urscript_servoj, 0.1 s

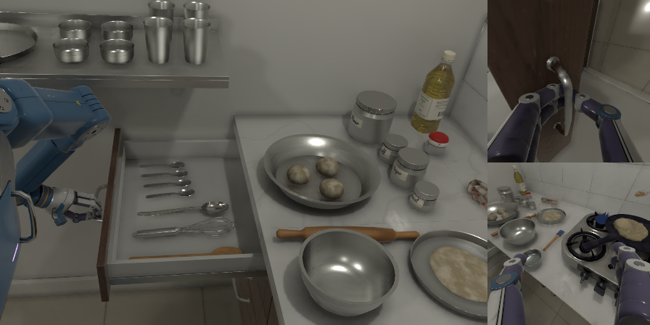R joints 152 36 117 109 -21 -80, 633 -234 441, 74 47 -49, 56 -82 7, 126, tips 0 -75 146, 12 74 147, -12 74 147. L joints 45 56 82 -41 90 7, 182 609 27, 75 24 -62, -64 0 -77, 0, tips 0 6 145, 12 -3 145, -12 -6 146. Torso joints 833. Camera 377 -431 967, 16 79 -59, 99 -14 8
servoj([2.6498, 0.6275, 2.0460, 1.8943, -0.3702, -1.3932]) # right
rq_move(0) # right
set_thumb([0.000, -0.075, 0.146]) # right
set_index([0.012, 0.074, 0.147]) # right
set_middle([-0.012, 0.074, 0.147]) # right
servoj([0.7915, 0.9717, 1.4344, -0.7225, 1.5750, 0.1179]) # left
rq_move(255) # left
set_thumb([0.000, 0.006, 0.145]) # left
set_index([0.012, -0.003, 0.145]) # left
set_middle([-0.012, -0.006, 0.146]) # left
set_torso([0.833])

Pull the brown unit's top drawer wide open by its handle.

servoj([2.6484, 0.6253, 2.0474, 1.8964, -0.3721, -1.3942]) # right
servoj([0.7501, 0.9679, 1.4304, -0.7092, 1.6102, 0.1313]) # left
rq_move(240) # left
set_thumb([0.000, 0.015, 0.144]) # left
set_index([0.012, -0.014, 0.146]) # left
set_middle([-0.012, -0.016, 0.146]) # left
